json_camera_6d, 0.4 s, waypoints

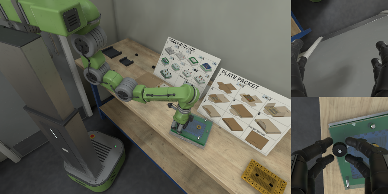R 183 165 904, 0 70 71, 65 -54 54, 21, tips 19 -19 147, 18 19 147, -18 18 146, -18 -19 147. L -849 -130 1306, 0 70 71, -93 25 -25, 126, tips 18 74 147, 18 -74 147, -18 -74 147, -18 74 147. Base. Camera 832, 0 -70 -71
{"right": {"position": [0.183, 0.165, 0.904], "rotation": [-0.764, -0.461, 0.453, 0.646, -0.542, 0.538], "gripper": 0.021, "thumb": [0.019, -0.019, 0.147], "index": [0.018, 0.019, 0.147], "middle": [-0.018, 0.018, 0.146], "ring": [-0.018, -0.019, 0.147]}, "left": {"position": [-0.849, -0.130, 1.306], "rotation": [0.356, 0.664, -0.658, -0.935, 0.251, -0.252], "gripper": 0.126, "thumb": [0.018, 0.074, 0.147], "index": [0.018, -0.074, 0.147], "middle": [-0.018, -0.074, 0.147], "ring": [-0.018, 0.074, 0.147]}, "base": [0.000, 0.000, 0.000]}

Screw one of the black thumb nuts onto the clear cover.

{"right": {"position": [0.183, 0.165, 0.905], "rotation": [-0.982, 0.133, -0.137, -0.191, -0.699, 0.689], "gripper": 0.021, "thumb": [0.018, -0.018, 0.146], "index": [0.018, 0.019, 0.146], "middle": [-0.018, 0.018, 0.146], "ring": [-0.018, -0.019, 0.146]}, "left": {"position": [-0.849, -0.130, 1.307], "rotation": [0.356, 0.664, -0.658, -0.935, 0.251, -0.252], "gripper": 0.126, "thumb": [0.018, 0.074, 0.147], "index": [0.018, -0.074, 0.147], "middle": [-0.018, -0.074, 0.147], "ring": [-0.018, 0.074, 0.147]}, "base": [0.000, 0.000, 0.000]}
